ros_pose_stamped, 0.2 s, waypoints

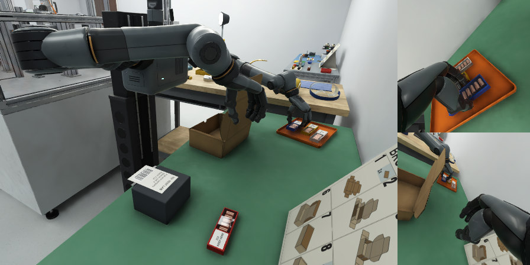R 524 -238 1053, 9 10 -99, 59 80 14, 28, tips 17 24 124, 26 69 125, 6 69 125, -15 69 121. L 641 296 857, 0 0 -100, -96 29 0, 35, tips 17 -16 124, 25 -69 124, 6 -68 124, -14 -66 121. Base. Camera 674 -783 1275, -42 79 -44, 88 48 3
right_pose: {position: {x: 0.5239, y: -0.2379, z: 1.0532}, orientation: {x: 0.313, y: 0.947, z: 0.064, w: 0.025}}
right_gripper: {position: 0.0285}
right_thumb: {thumb_x: 0.0169, thumb_y: 0.0241, thumb_z: 0.1235}
right_index: {index_x: 0.0255, index_y: 0.0693, index_z: 0.1247}
right_middle: {middle_x: 0.0056, middle_y: 0.0690, middle_z: 0.1248}
right_ring: {ring_x: -0.0146, ring_y: 0.0694, ring_z: 0.1208}
left_pose: {position: {x: 0.6413, y: 0.2961, z: 0.8570}, orientation: {x: 0.596, y: -0.803, z: 0.001, w: 0.003}}
left_gripper: {position: 0.0354}
left_thumb: {thumb_x: 0.0172, thumb_y: -0.0165, thumb_z: 0.1236}
left_index: {index_x: 0.0255, index_y: -0.0686, index_z: 0.1244}
left_middle: {middle_x: 0.0056, middle_y: -0.0682, middle_z: 0.1241}
left_ring: {ring_x: -0.0143, ring_y: -0.0665, ring_z: 0.1211}
base: {forward: 0.0000, left: 0.0000, turn_left: 0.000}

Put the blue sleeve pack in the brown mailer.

right_pose: {position: {x: 0.5231, y: -0.2382, z: 1.0535}, orientation: {x: 0.313, y: 0.947, z: 0.064, w: 0.026}}
right_gripper: {position: 0.0286}
right_thumb: {thumb_x: 0.0170, thumb_y: 0.0239, thumb_z: 0.1235}
right_index: {index_x: 0.0251, index_y: 0.0689, index_z: 0.1247}
right_middle: {middle_x: 0.0056, middle_y: 0.0691, middle_z: 0.1247}
right_ring: {ring_x: -0.0142, ring_y: 0.0692, ring_z: 0.1207}
left_pose: {position: {x: 0.6410, y: 0.2964, z: 0.8876}, orientation: {x: 0.596, y: -0.803, z: 0.000, w: 0.004}}
left_gripper: {position: 0.0205}
left_thumb: {thumb_x: 0.0179, thumb_y: -0.0299, thumb_z: 0.1215}
left_index: {index_x: 0.0255, index_y: -0.0627, index_z: 0.1231}
left_middle: {middle_x: 0.0056, middle_y: -0.0632, middle_z: 0.1231}
left_ring: {ring_x: -0.0144, ring_y: -0.0642, ring_z: 0.1205}
base: {forward: 0.0000, left: 0.0000, turn_left: 0.001}
